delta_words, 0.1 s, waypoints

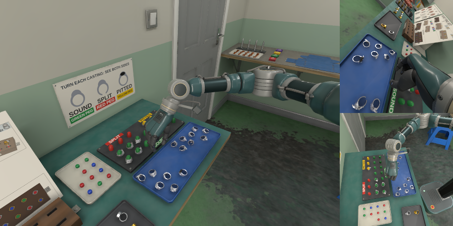R -35 486 519, -4 100 6, -68 2 -73, 19, tips 15 23 125, 15 70 126, 6 44 74, -10 40 66, -21 39 59. Base. Camera 550, 1 55 84, 100 -1 0

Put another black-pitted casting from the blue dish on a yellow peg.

R right 76 down 9 near 67 tipnear 3 ccw 26 tipright 3 open 1t499500500i500500500m500500500r500500500l499500499 B500500500
